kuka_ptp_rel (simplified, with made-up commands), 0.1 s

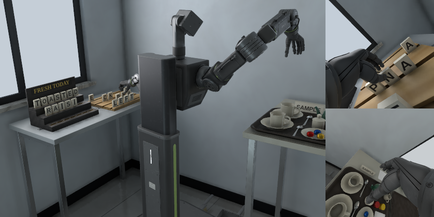R joints 33 131 -11 104 129 -69 3, 361 -439 419, 0 0 -100, 100 0 0, 81, tips 13 -10 103, 18 89 104, 3 90 105, -11 90 102, -24 88 86. L joints 16 11 66 107 -39 -63 25, 236 707 56, -7 46 -88, 13 -87 -47, 18, tips 12 -23 104, 20 -54 105, 5 -54 105, -8 -34 56, -18 -33 50. Torso joints 677. Base. Camera -1222 -1163 713, 67 67 -32, 70 -71 -3

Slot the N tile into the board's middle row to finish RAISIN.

L: PTP_REL {A1 -0.12, A2 -0.24, A3 0.14, A4 -0.54, A5 -0.20, A6 0.69, A7 0.50}
L: GRIP(9.6)
L: SET_index({index_x 0.0, index_y 1.5, index_z 0.6})
L: SET_middle({middle_x 0.0, middle_y 1.1, middle_z 0.2})
